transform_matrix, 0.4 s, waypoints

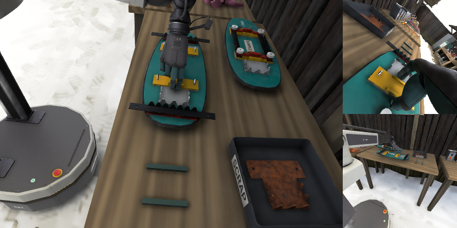R 726 -117 906, 0 0 -100, -3 -100 0, 55, tips 15 11 122, 23 82 123, 6 81 123, -8 30 72, -18 31 64. Base. Camera 703 -666 1338, 3 68 -73, 99 7 10
matrix: 0.999 -0.033 -0.004 0.726 -0.033 -0.999 -0.003 -0.117 -0.004 0.003 -1.000 0.906; gripper: 0.055; thumb: 0.015 0.011 0.122; index: 0.023 0.082 0.123; middle: 0.006 0.081 0.123; ring: -0.008 0.030 0.072; little: -0.018 0.031 0.064
base: 0.000 0.000 0.000

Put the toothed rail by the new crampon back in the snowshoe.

matrix: 0.999 -0.033 -0.004 0.727 -0.033 -0.999 -0.003 -0.117 -0.004 0.003 -1.000 0.918; gripper: 0.054; thumb: 0.016 0.013 0.122; index: 0.023 0.083 0.123; middle: 0.006 0.082 0.123; ring: -0.009 0.031 0.077; little: -0.018 0.032 0.069
